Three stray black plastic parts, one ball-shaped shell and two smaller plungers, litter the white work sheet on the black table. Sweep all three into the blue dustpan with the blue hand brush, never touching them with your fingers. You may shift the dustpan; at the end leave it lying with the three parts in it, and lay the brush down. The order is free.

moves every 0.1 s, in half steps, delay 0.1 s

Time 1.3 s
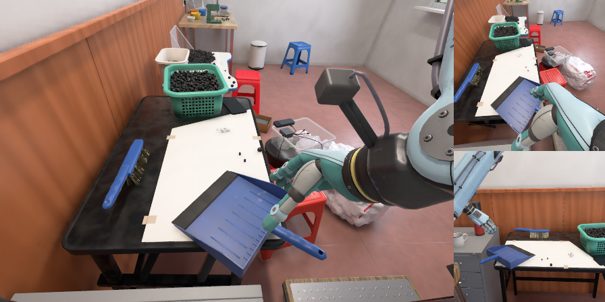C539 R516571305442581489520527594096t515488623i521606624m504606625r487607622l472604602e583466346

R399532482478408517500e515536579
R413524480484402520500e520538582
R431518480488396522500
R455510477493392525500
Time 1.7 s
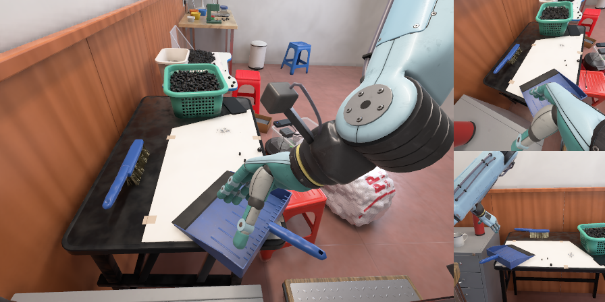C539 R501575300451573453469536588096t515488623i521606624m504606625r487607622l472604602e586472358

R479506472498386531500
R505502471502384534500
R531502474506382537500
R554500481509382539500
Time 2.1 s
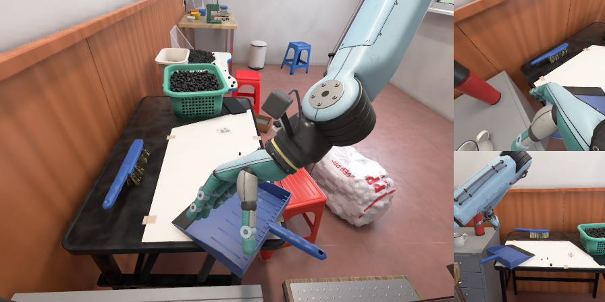C539 R500576295478567429418527551096t515488623i521606624m504606625r487607622l472604602e591480372

R575502489511386543500
R588506498511390545500
R600512510513396545500
R606518524515402543500
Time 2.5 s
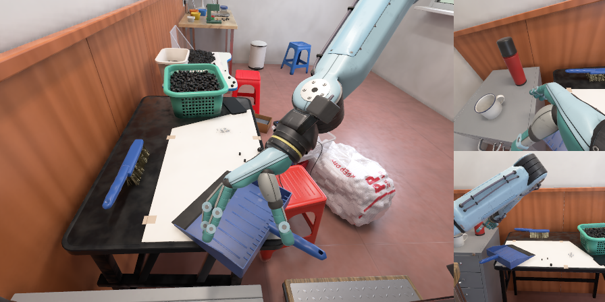C539 R513577294506570429400503494096t515488623i521606624m504606625r487607622l472604602e599490385

R607522534515408543500e556564566
R604528542517414538500e556566562
R596534549516422536500e553560554
R589534552516432532500e550550544
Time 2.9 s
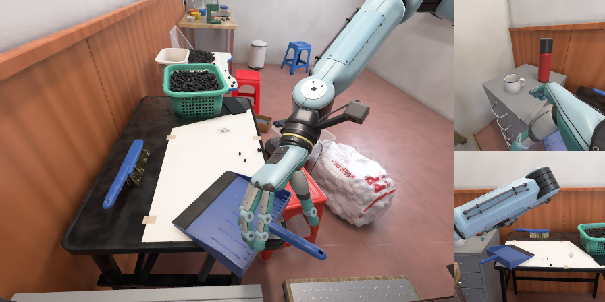C539 R530582300521579443416485448096t515488623i521606624m504606625r487607622l472604602e607500395

R577534553515440526500e543546537
R566530550513450523500
R554528544512460519500
R542522535510468513500
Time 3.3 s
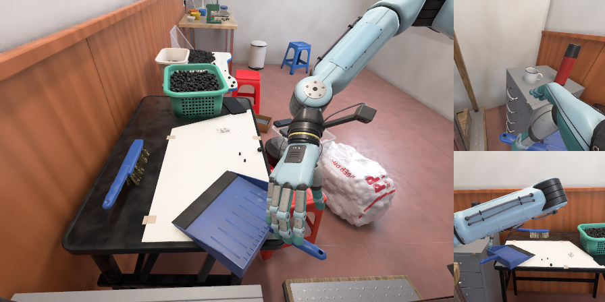C539 R542588309524586456438479425096t515488623i521606624m504606625r487607622l472604602e614507401

R529516525507478509500
hold
R509502505
Re502506502
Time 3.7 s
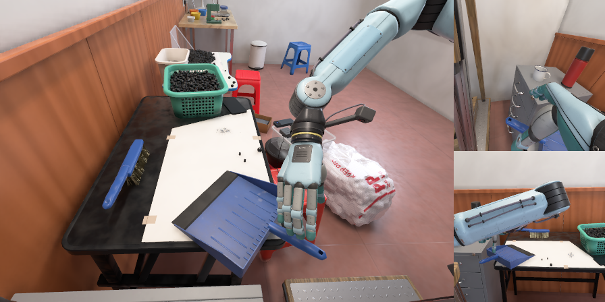C539 R545590313525589461446479418096t515488623i521606624m504606625r487607622l472604602e616508402

hold
hold
hold
R502524498t500502501i500498501m500498500r500498500l500499501
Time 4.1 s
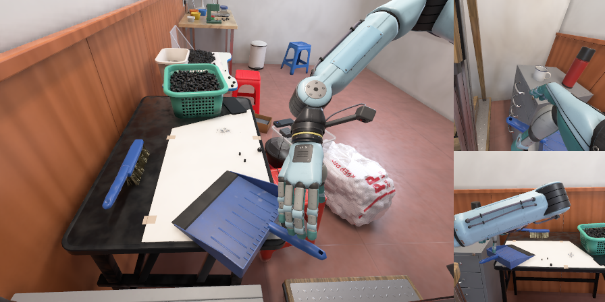C539 R545590313525589461446479418096t515488623i521606624m504606625r487607622l472604602e616508402

R502548498500498500500t500505501i500495501m500495500r500495500l500496502
R499574494t500508501i500492501m500492500r500492500l500494503
R497584490t500509500i500491500m500490500r500491500l500493503
R495580489t500510500i500491500m500489500r500490500
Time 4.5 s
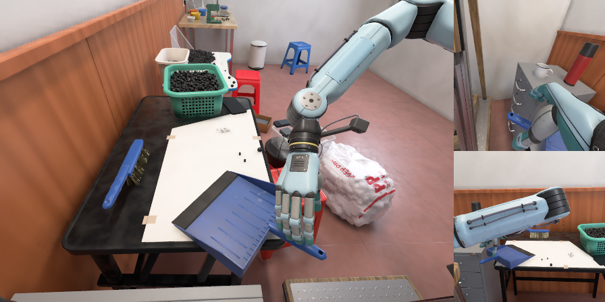C539 R545601312526588461447479418082t515498624i521595625m504596625r488597622l472597606e613515403

R493570489t500510500i500490500m500489500r500489500l500496502
R495558491t500510500i500490500m500490500r500489500l501494503
R495546491t500506500i500495500m500495500r500495500l501492503
R497530492t500505500i500495500m500495500r500495500l500490502
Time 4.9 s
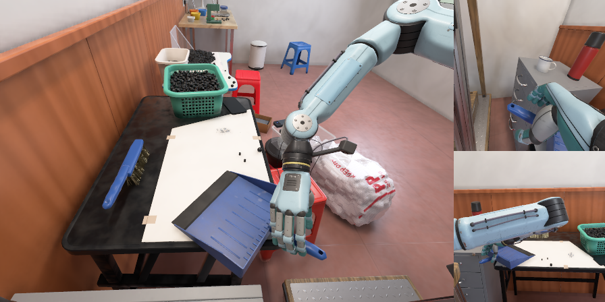C539 R544610311526588461447479418062t515508624i521585625m504585625r488586622l473591609e610523402

Rt500505500i500496500m500495500r500496500l500494500
Rt500508500i500496500m500498500l500497500
Rt499500500i500499500m500499500r500499500l500501500
Rt500502500i500498500m500499500r500499500l500499500
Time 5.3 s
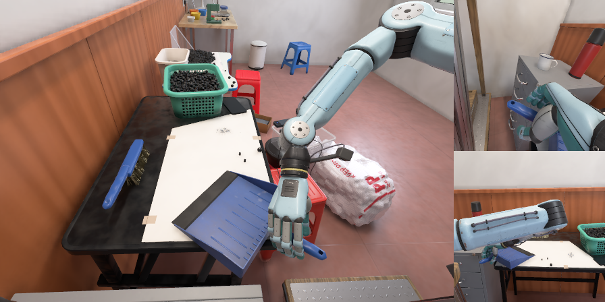C539 R544612310525589461447479418053t515513624i521581625m504582625r488582622l473585609e609524402

Rt500499500i500499500
Ri501500500
Rt500499500i500501500
hold
R502498498
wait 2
Rt500504500i500497500m500496500r500497500l500497500
Rt500505500i500495500m500495500r500495500l500495500
Ri500495500m500495500r500495500l500495500
Rt500504500i500495500m500495500r500495500l500495500
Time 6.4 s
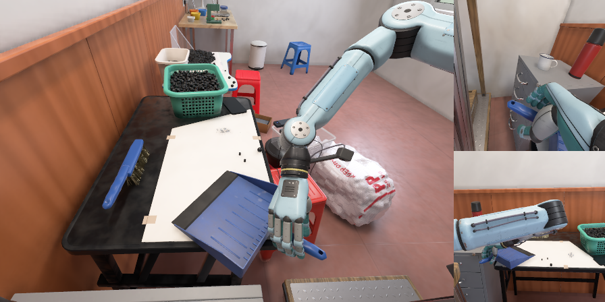C539 R544612310525589461447479418045t515517624i521577625m504577625r488578622l473579609e609524402

Rt500504500i500495500m500495500r500495500l500495500
Rt500504500i500495500m500495500r500495500l500495500
Rt500504500i500495500m500495500r500495500l500495500
Rt500504500i500495500m500495500r500495500l500495500
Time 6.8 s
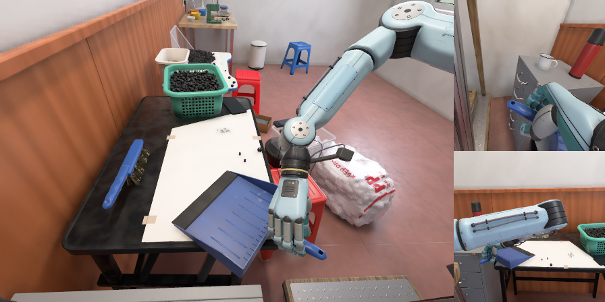C539 R544612310525589461447479418035t515521624i521571625m504571625r488571622l473573609e609524402

Rt500504500i500495500m500495500r500495500l500495500
Rt500504500i500495500m500495500r500495500l500495500
Rt500504500i500494500m500495500r500495500l500495500
Rt500504500i500494500m500495500r500495500l500495500
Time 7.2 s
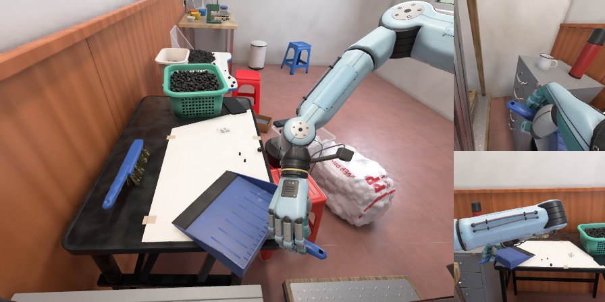C539 R544612310525589461447479418024t515526624i521565626m504564625r488565622l472566609e609524402

Rt500505500i500494500m500495500r500495500l500495500
Rt499500500i500500499m500495500r500495500l500495500
Rt500506498i500495498m500498499r500494500l500494500
Rt501519494i500489496m500496497
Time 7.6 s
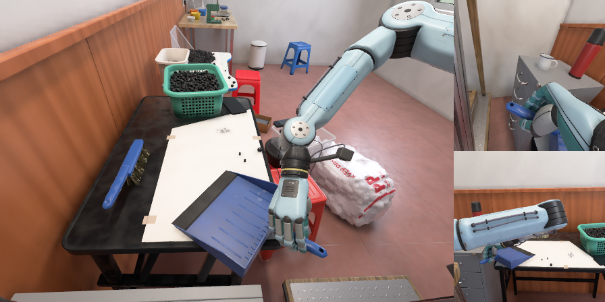C539 R544612310525589461447479418020t515526625i521562626m504560626r488559622l472560609e609524402

Rt503530489i499484495m500494496r500496498
Rt503533487i499483494m500493496r500494498l501498499
Rt503532488m500493497l501497499
Rr501495498
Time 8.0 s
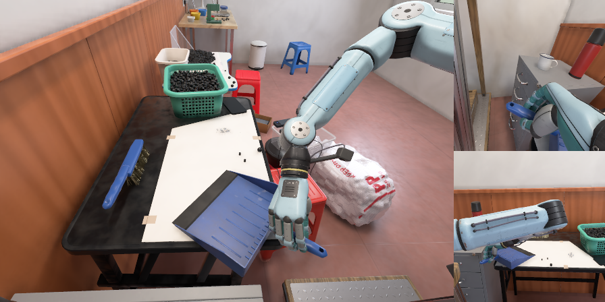C539 R544612310525589461447479418017t516528624i521561625m504559625r487557622l472557609e609524402

Rr501494498l501498500
hold
hold
R486498502500508500500
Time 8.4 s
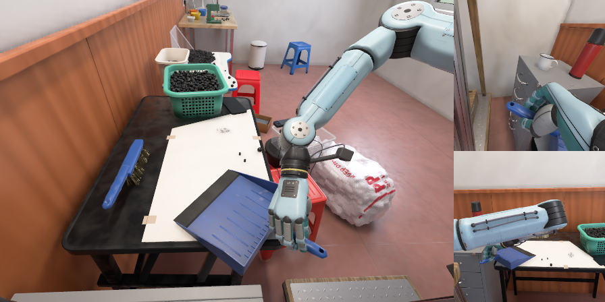C539 R544612310526589461447479418016t516529624i521561626m504559625r487557622l472557609e609524402

R472498503500516500500
R452498506500524500500
R440498505500530500500
R432498504500532500500
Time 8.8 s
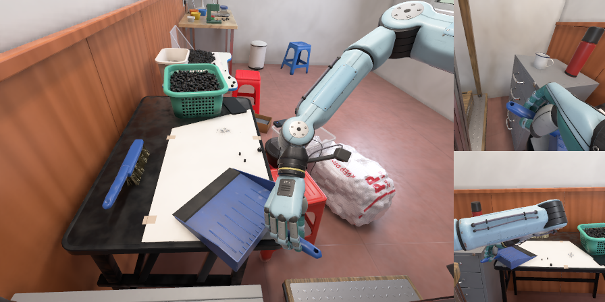C539 R539612311522588459440479422016t516529624i521561626m504559625r487556622l473556609e608524401

R430498504500534500500
R430498502502534502500t501531487r501494497l499500500
R430498504502534502500
R432498500500534502500
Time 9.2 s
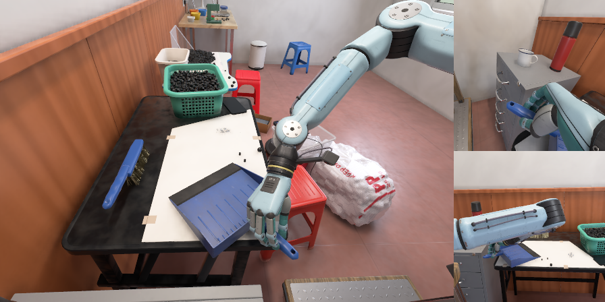C539 R527612311515589456427480434016t516529624i521561626m504559625r487556622l472556609e604523399

R432498500500534500500
R432498500500536500500
R432498500500536500500
R432498500500534502500t500531488l501500500
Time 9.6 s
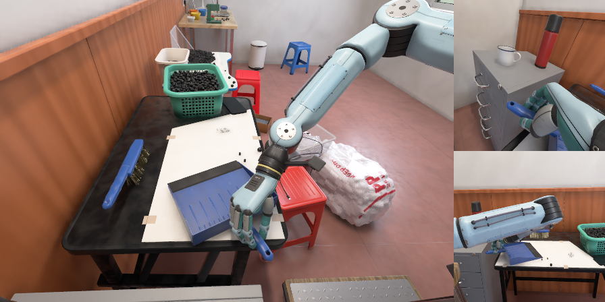C539 R516612311506589454416480449016t516529624i521561626m504559625r487556622l472556609e600522396

R432498500500534502500
R432498500502534502500
R432498500502534500500
R431498498502534500500
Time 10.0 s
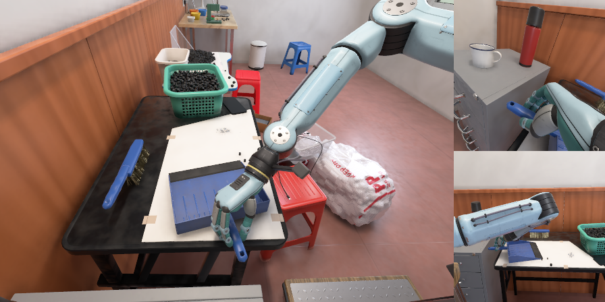C539 R504612312497589454408479466016t516529624i521561626m504559625r487556622l472557610e593519392

R433498498500534500500
R433498498500534502500
R436498500500534502500
R439498497502534502500t499531488m501494498l500499499
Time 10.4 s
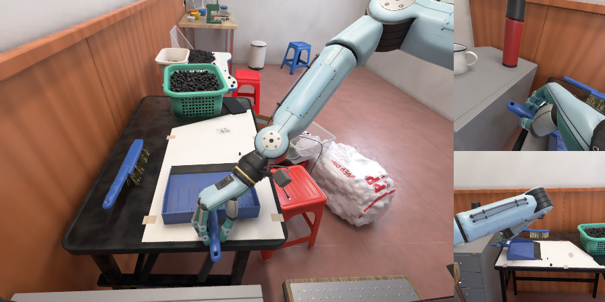C539 R493612312489589455403480484016t516529624i521561626m504559625r487556622l472557609e586516385

R441498499502534500500
R443498499502534500500
R446498500500534500500
R448498500500534502500
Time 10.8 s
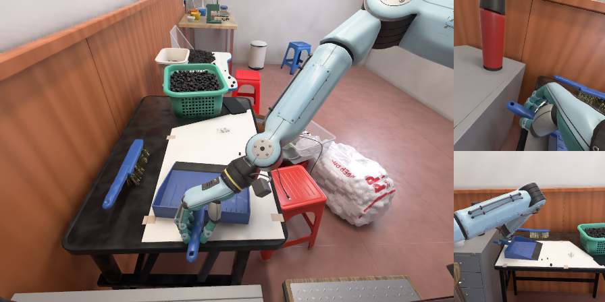C539 R483612312481589458402480502016t516529624i521561626m504559625r487556622l472556609e579513377

R450498500500534502500
R454498500502534502500
R456498499502534500500
R458498501502534500500
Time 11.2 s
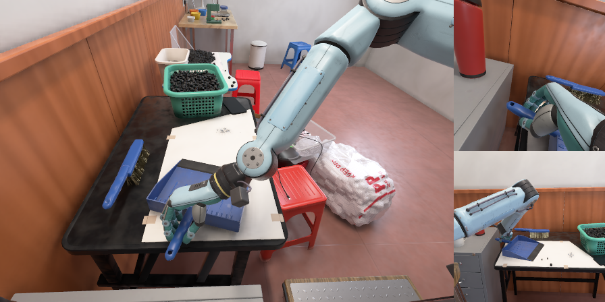C539 R475612312473589462404479520016t516529624i521561626m504559625r487556622l472556609e573510369

R462498501500534500500
R464498502500534500500
R468498502502532500500
R474498501502528500500t498531488l501499500
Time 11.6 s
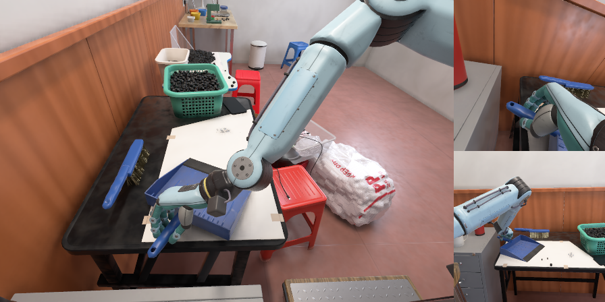C539 R468612313467589467409480537016t516529624i521561626m504559625r487557622l472557609e568509361

R482498500502522502500
R490498499500514502500
hold
R500498498500504500500
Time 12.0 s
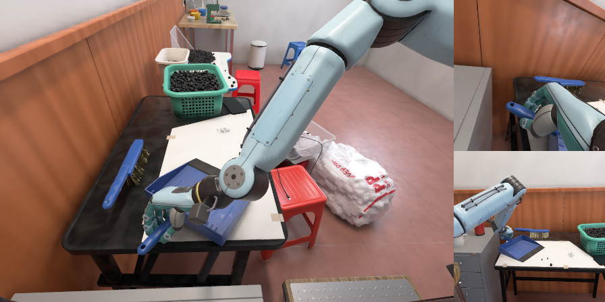C539 R465612313463589472414480547017t515529624i521561626m504559625r487557622l472557609e566509357

hold
hold
hold
Rt499523492i499487495m500495498r501494498
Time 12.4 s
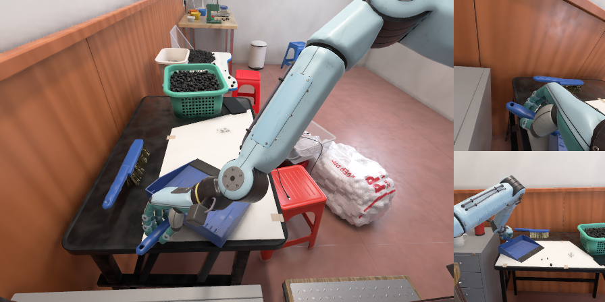C539 R465612313463589472415480548017t515528624i521561626m504559625r487557622l472557609e566508357

Rt499508498i500496499m500498499r500498499l500499500
Rt500499500i500501500m500501500r500501500l500501500
hold
Ri500501500m500501500r500501500l500502500
Rt499500500i500501500m500501500r500501500l500502500
Rt500498500i500503500m500503500r500503500l500503500
Rt500495500i500507500m500507500r500508500l500507500
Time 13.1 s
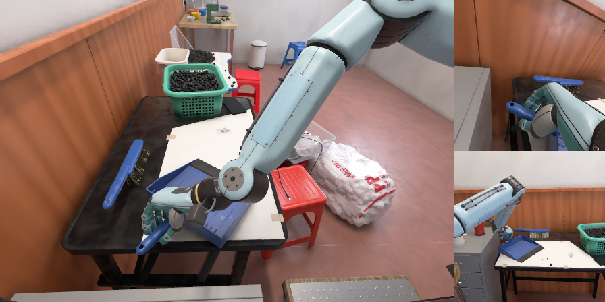C539 R465612313463589472415480548022t515526625i521564626m504562625r487560622l472560609e566508357

Rt500493500i500508500m500510500r501508499l498514500
Rt500492500i500509500m500511500r501511499l499515500
Ri500507500m500509500r500510500l500512500
Rt500497500r500509500l502506500
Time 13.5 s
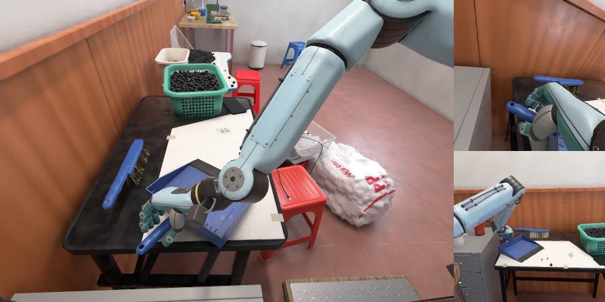C539 R465612313463589472415480548042t515517625i521574626m504574625r488572622l471577609e566508357

hold
Rl501501500
hold
Rt500501500
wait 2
R504478498t500497500i500503500m500503500r500503500l500503500e506484503
R507456495t500494500i500507500m500506500r500506500l500506500e512464503
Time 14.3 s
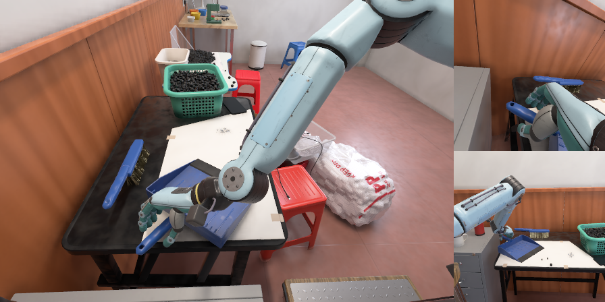C539 R465612313463589472415480548046t515516625i521577626m504577625r488578622l473580610e566508357

R508432497502498500500t500491500i500509500m500509500r500509500l500506500e518444500
R505422505504496500500m500506500r500506500
R486434534510488497500l500503500
R462454567518480496500
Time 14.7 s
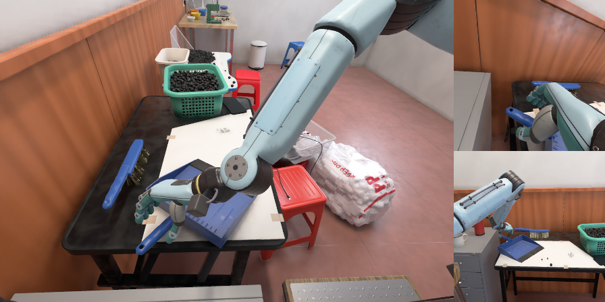C539 R465602314463589473414479547062t515508625i521585626m504585625r488586622l473586610e569499357

R443476593523474493500
R432486607526472495500
R429490611528470495500
R427492615528470497500
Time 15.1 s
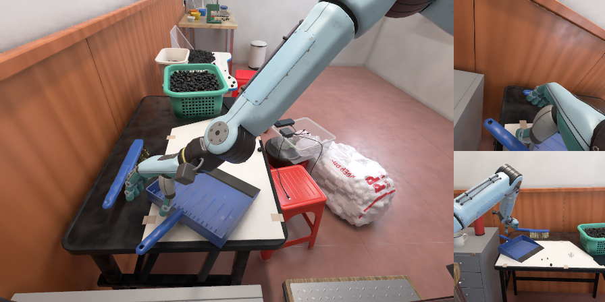C539 R457599328470593479408477532063t515508625i521586626m504586625r488586622l472588610e568497354

R427494613530470498500
R429494615530470498500
R433494611528470501500
R436496604526472501500
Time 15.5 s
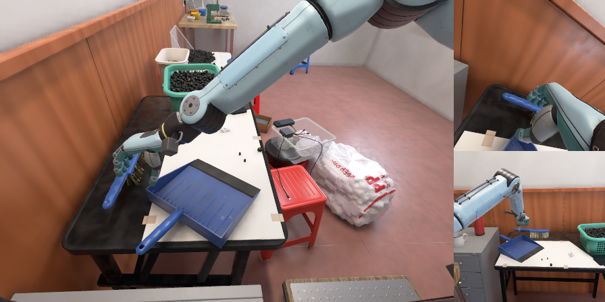C539 R445598347474596490404476512063t515508625i521586626m504586625r488586622l472588610e564504351

R448496587522478501500
R459496565518482502500
R477496541
hold
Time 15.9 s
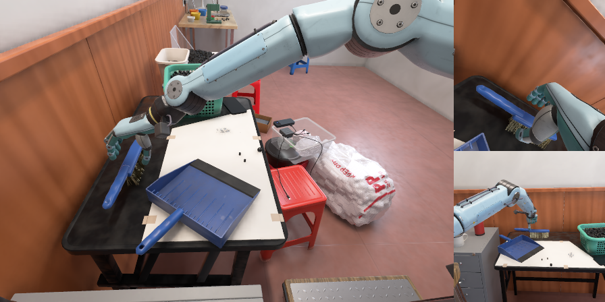C539 R436598361475597498403475497063t515508625i521586626m504586625r488586622l472588610e561516351

R497496506
hold
hold
hold
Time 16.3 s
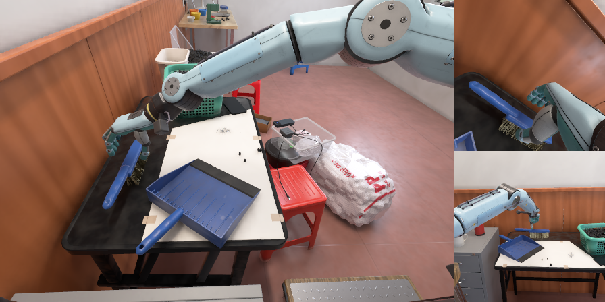C539 R435598363474597499403474495063t515508625i521586626m504586625r488586622l472588610e561517351

R496518498
R490538499
R486554500
R486554500500502502500
R488550499
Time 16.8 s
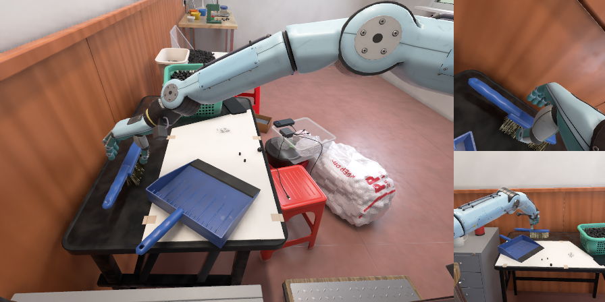C539 R433604363475597499403474495063t515508625i521586626m504586625r488586622l472588610e559526349

R490542499
R494528499
hold
R500502498
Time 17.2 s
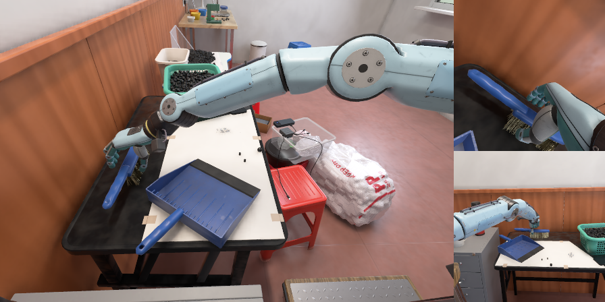C539 R432611363474597499404474496063t515508625i521586626m504586625r488586622l472588610e558533347

hold
hold
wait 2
Rt500503500i500498500m500496500r500496500l500498500
Rt500505500i500497500m500495500r500495500l500497500
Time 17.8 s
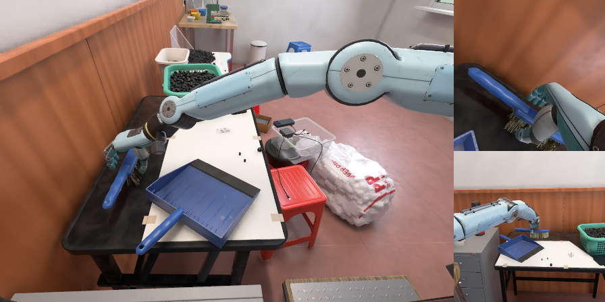C539 R431611363474596499404474496063t515508625i521586626m504585625r488586622l473588610e558534347

Rm500495500r500495500l500497500
Rt500504500i500496500m500495500r500495500l500497499
Rt500504500i500496500m500495500r500495500l500497500
Rt500504500i500496500m500495500r500495500l500496500
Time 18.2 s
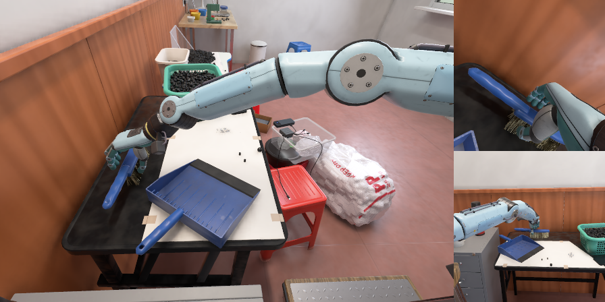C539 R431611363474596499404474496052t515513625i521581626m504579626r488579622l473583609e558534347

Rt500504500i500495500m500495500r500495500l500495500
Rt500504500i500494500m500495500r500495500
Rt500504500i500494500m500495500r500495500l500496500
Rt500504500i500493500m500494500r500495500l500496500
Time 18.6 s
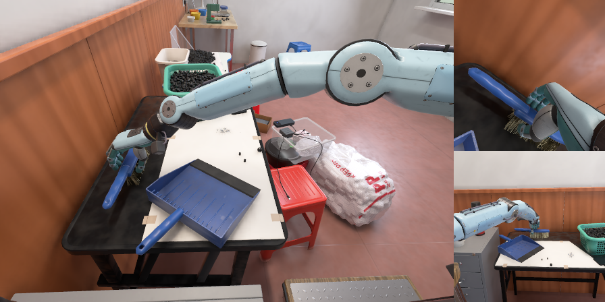C539 R431611363474596499404474496041t515518625i521575626m504572626r488573622l473578609e558534347

Rt500505500i500493500m500494500r500495500l500496500
Rt500500499i500493500m500499500r500495500l500496500
Ri500493499r500501500l500495500
Rt500509499i500496499m500497499r500499500l500493500
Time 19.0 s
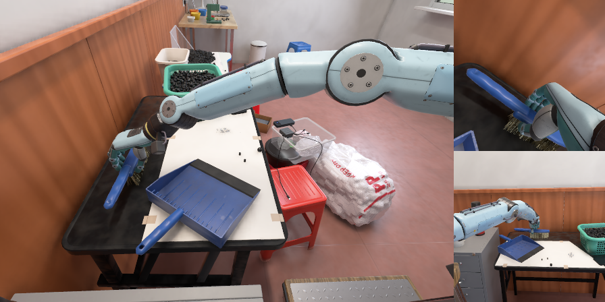C539 R431611363474596499404474496035t515518624i521567626m504568626r488568622l473572609e558534347

Rt501523495i499492497m500494498r500497499l500492500
Rt503533491i499486495m500491497r500496499
Rt503533490i499484495m500491497r500495499
Ri500483495m501490497
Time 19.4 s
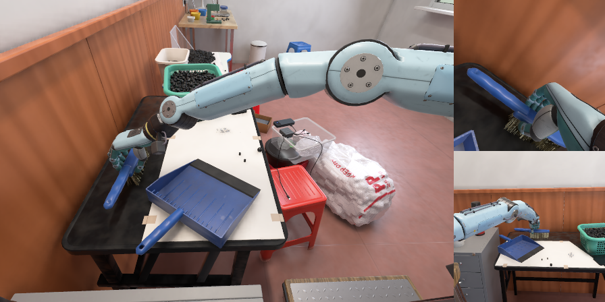C539 R431611363474596499404474496031t516522624i521567625m504567625r487568622l473564609e558534347

Rl500499500
hold
Rt501532489
hold
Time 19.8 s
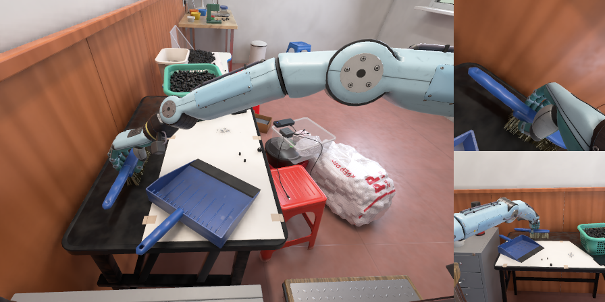C539 R431611363474596499404474496031t516522624i522567626m504567625r487567622l473563609e558534347

hold
hold
hold
R502494498
hold
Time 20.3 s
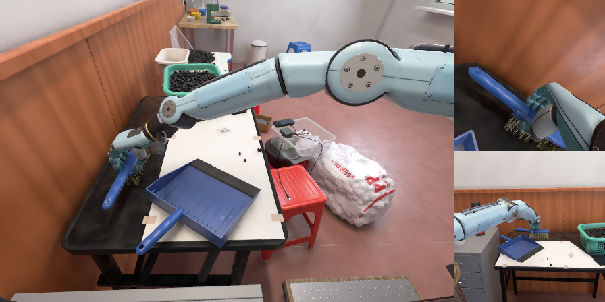C539 R431611363474596499404474496030t516522624i522567626m504567626r487567622l473563609e558534347

hold
hold
R502472500
R502450500
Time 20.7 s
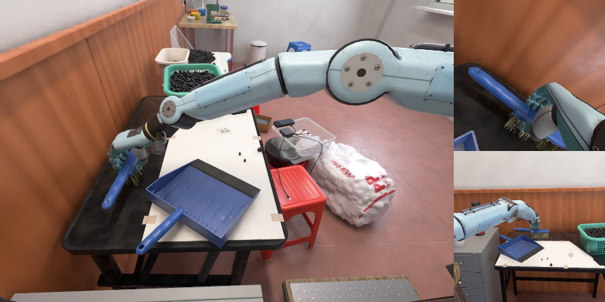C539 R432611363474597499404474496030t516522624i522567626m504567626r487567622l473563609e558533347

R504422500
R512412503500498500500t500531490m500490496r501494498
R544422515500492500500
R580444527502486498500
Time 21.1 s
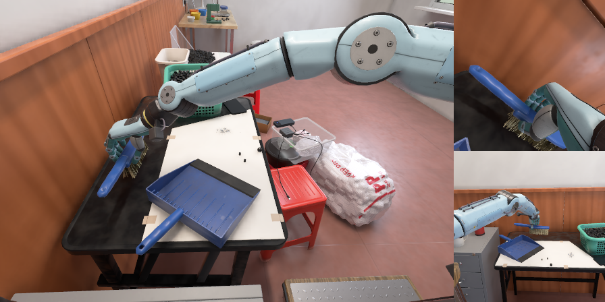C539 R433599363474596499404474495031t516522624i522567626m504567626r488567622l473563609e560521350

R611468537502482498500
R625482537502478498500
R634490538502476498500
R636492540502476500500
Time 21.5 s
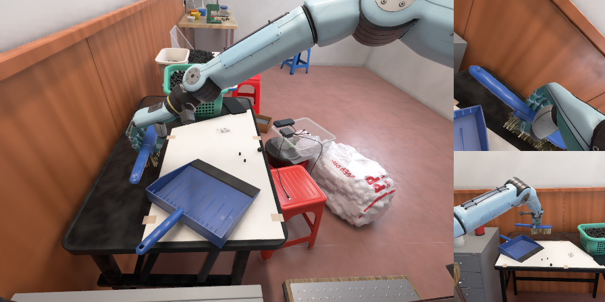C539 R451596370475597497404475485030t516522624i522567626m504567625r488567622l473563609e574508369

R638494540502476498500
R638496542502476498500e608472596
R636496542502476498500e609476586
R636498542502476498500e610480577
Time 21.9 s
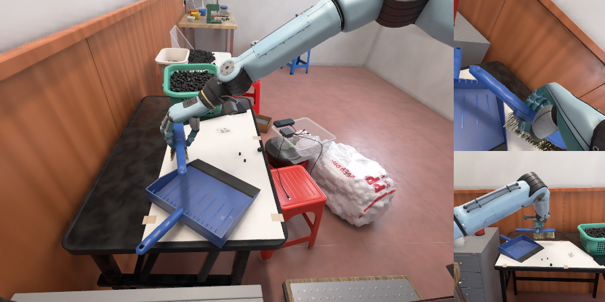C539 R473596376476597495407476472030t516522624i522567626m504567625r488567622l473563609e591502385

R638498542502476498500e611484571
R638500544502476498500e610486563
R638500544502476498500
R636498544502476498500t499531489r500495499
